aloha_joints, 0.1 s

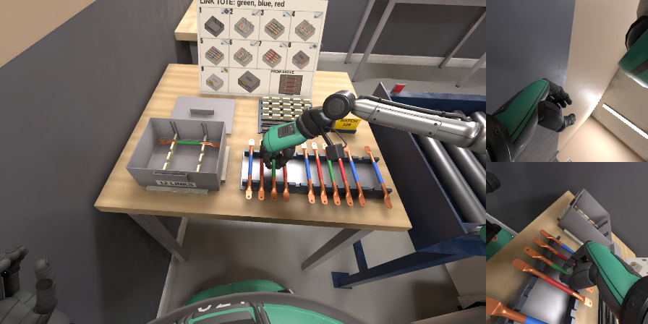R joints 62 65 -74 112 95 -51 -40, 418 -154 29, 0 0 -100, 23 97 0, 0, tips 15 35 125, 16 56 126, 7 44 74, -10 41 66, -21 39 59. L joints -56 17 -3 124 24 82 65, 205 245 193, 65 -45 61, -16 -87 -46, 21, tips 15 -29 124, 21 -64 126, 4 -65 125, -12 -65 122, -28 -67 110. Torso joints 280. Base. Head -10 49. Camera 113 -13 482, 58 -11 -81, -17 -99 1
[-0.982, 0.296, -0.051, 2.167, 0.420, 1.438, 1.133, 0.22, 0.015, -0.029, 0.124, 0.021, -0.064, 0.126, 0.004, -0.065, 0.125, -0.012, -0.065, 0.122, -0.028, -0.067, 0.110, 1.079, 1.132, -1.298, 1.950, 1.653, -0.891, -0.698, 0.00, 0.015, 0.035, 0.125, 0.016, 0.056, 0.126, 0.007, 0.044, 0.074, -0.010, 0.041, 0.066, -0.021, 0.039, 0.059, 0.280, 0.000, 0.000, 0.000, -0.168, 0.850]

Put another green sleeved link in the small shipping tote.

[-0.982, 0.296, -0.051, 2.168, 0.420, 1.439, 1.133, 0.22, 0.015, -0.029, 0.124, 0.021, -0.065, 0.126, 0.004, -0.065, 0.125, -0.012, -0.065, 0.122, -0.028, -0.067, 0.110, 1.083, 1.134, -1.294, 1.955, 1.655, -0.896, -0.694, 0.00, 0.016, 0.044, 0.122, 0.017, 0.047, 0.123, 0.007, 0.044, 0.071, -0.010, 0.041, 0.063, -0.020, 0.039, 0.056, 0.280, 0.000, 0.000, 0.000, -0.168, 0.850]
